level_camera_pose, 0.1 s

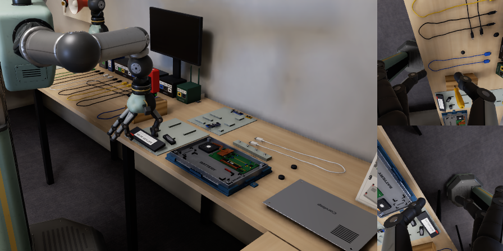R -138 573 1158, 0 100 -1, -92 0 -39, 59, tips 0 -39 145, 23 102 129, 0 38 146, -23 103 129. L -402 485 1805, 1 100 0, 89 -1 46, 56, tips 0 38 145, 23 -103 129, 0 -35 147, -23 -103 129. Base. Camera 1532, 1 42 91, 100 -2 0
R465643539500600499408500461059t500500500i500500500m500500500r500500500 L399621701501600500589499546056t500500500i500500500m500500500r500500500 B500500500

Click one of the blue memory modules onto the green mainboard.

R465643540500600499408500461061 L399621701501600500589499546055 B494491498
